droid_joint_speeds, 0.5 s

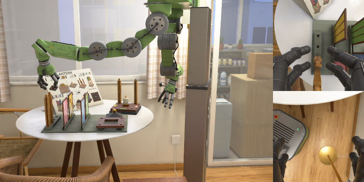R joints 90 -55 59 83 157 119 109, 158 -363 767, 30 18 -94, 52 -86 0, 126, tips 18 -74 147, 18 74 147, -18 74 147, -18 -74 147. L joints 13 48 24 28 66 -119 49, 703 231 979, 14 -42 -90, -95 -32 0, 31, tips 18 23 147, 18 -23 147, -18 -23 146, -18 24 146. Torso joints 735. Base. Camera -265 1619 1295, 30 -93 -21, -95 -30 0

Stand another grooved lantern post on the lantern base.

[0.00, 0.00, 0.00, 0.00, 0.00, 0.00, 0.00, 0.00, 0.000, 0.000, 0.000, 0.000, 0.000, 0.000, 0.000, 0.000, 0.000, 0.000, 0.000, 0.000, -0.01, 0.01, -0.01, 0.00, -0.01, 0.01, 0.00, 0.76, 0.000, 0.000, 0.000, 0.000, 0.000, 0.000, 0.000, 0.000, 0.000, 0.000, 0.000, 0.000, 0.000, 0.000, 0.000, 0.000]
